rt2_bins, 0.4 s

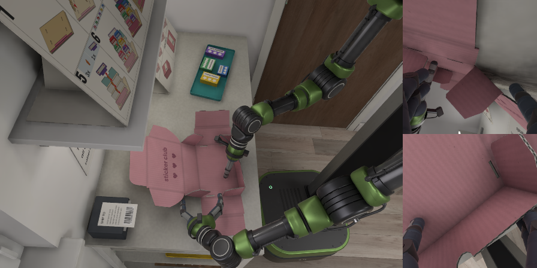R 477 -25 836, -12 -22 -97, -48 -84 25, 126, tips 0 -75 146, 12 75 146, -12 74 146. L 616 144 840, -11 -88 -47, 98 -2 -19, 114, tips 0 66 145, 12 -65 147, -12 -65 146. Base. Camera 711 508 1823, -10 -55 -83, -99 8 7

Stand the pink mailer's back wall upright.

0 128 128 128 128 128 128 18 128 128 128 128 127 128 128 128 128 124 110 133 120 130 129 24 128 128 128 128 128 128 128 128 128 128 128 128
